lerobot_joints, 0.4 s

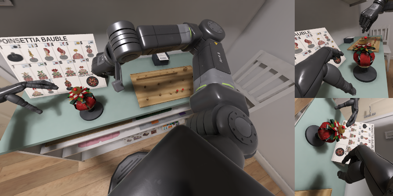R joints 112 55 -88 133 67 -77 24, 442 -173 1005, 32 -36 -87, 68 73 -5, 12, tips 15 28 125, 15 67 126, 6 43 74, -10 41 66, -21 39 59. L joints 68 21 -37 52 114 -88 -45, 562 82 930, -39 -54 -74, -32 84 -44, 96, tips 15 12 123, 21 -106 124, 4 -106 125, -13 -107 122, -28 -104 102. Torso joints 227. Base. Head -43 49. Camera 101 -53 1306, 40 -44 -80, -67 -74 7
{"right_j1.pos": 111.5, "right_j2.pos": 54.6, "right_j3.pos": -87.9, "right_j4.pos": 132.6, "right_j5.pos": 66.8, "right_j6.pos": -77.4, "right_j7.pos": 24.0, "right_grip.pos": 13, "right_thumb_x.pos": 14.9, "right_thumb_y.pos": 27.5, "right_thumb_z.pos": 124.7, "right_index_x.pos": 15.0, "right_index_y.pos": 66.6, "right_index_z.pos": 125.7, "right_middle_x.pos": 6.2, "right_middle_y.pos": 43.2, "right_middle_z.pos": 74.2, "right_ring_x.pos": -9.9, "right_ring_y.pos": 40.7, "right_ring_z.pos": 65.5, "right_little_x.pos": -21.1, "right_little_y.pos": 38.9, "right_little_z.pos": 59.5, "left_j1.pos": 68.3, "left_j2.pos": 21.4, "left_j3.pos": -37.5, "left_j4.pos": 52.2, "left_j5.pos": 113.6, "left_j6.pos": -88.4, "left_j7.pos": -44.9, "left_grip.pos": 100, "left_thumb_x.pos": 15.1, "left_thumb_y.pos": 12.0, "left_thumb_z.pos": 123.1, "left_index_x.pos": 21.1, "left_index_y.pos": -105.7, "left_index_z.pos": 124.2, "left_middle_x.pos": 4.0, "left_middle_y.pos": -106.2, "left_middle_z.pos": 125.3, "left_ring_x.pos": -12.5, "left_ring_y.pos": -106.9, "left_ring_z.pos": 121.5, "left_little_x.pos": -28.1, "left_little_y.pos": -104.4, "left_little_z.pos": 102.2, "t1.pos": 227.3, "forward.pos": 0.0, "left.pos": 0.0, "turn_left.pos": 0.0, "pan.pos": -42.5, "tilt.pos": 49.0}

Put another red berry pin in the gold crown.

{"right_j1.pos": 106.5, "right_j2.pos": 82.4, "right_j3.pos": -86.8, "right_j4.pos": 139.3, "right_j5.pos": 76.3, "right_j6.pos": -61.9, "right_j7.pos": -6.4, "right_grip.pos": 13, "right_thumb_x.pos": 15.0, "right_thumb_y.pos": 27.4, "right_thumb_z.pos": 124.8, "right_index_x.pos": 14.8, "right_index_y.pos": 65.6, "right_index_z.pos": 125.6, "right_middle_x.pos": 5.8, "right_middle_y.pos": 43.4, "right_middle_z.pos": 73.8, "right_ring_x.pos": -9.9, "right_ring_y.pos": 40.8, "right_ring_z.pos": 65.5, "right_little_x.pos": -21.3, "right_little_y.pos": 39.3, "right_little_z.pos": 59.1, "left_j1.pos": 68.4, "left_j2.pos": 21.4, "left_j3.pos": -37.5, "left_j4.pos": 52.0, "left_j5.pos": 113.6, "left_j6.pos": -88.4, "left_j7.pos": -45.0, "left_grip.pos": 100, "left_thumb_x.pos": 15.1, "left_thumb_y.pos": 12.0, "left_thumb_z.pos": 123.1, "left_index_x.pos": 21.1, "left_index_y.pos": -105.7, "left_index_z.pos": 124.2, "left_middle_x.pos": 4.0, "left_middle_y.pos": -106.2, "left_middle_z.pos": 125.3, "left_ring_x.pos": -12.5, "left_ring_y.pos": -106.9, "left_ring_z.pos": 121.5, "left_little_x.pos": -28.1, "left_little_y.pos": -104.4, "left_little_z.pos": 102.2, "t1.pos": 227.3, "forward.pos": 0.0, "left.pos": 0.1, "turn_left.pos": 0.0, "pan.pos": -42.5, "tilt.pos": 49.0}
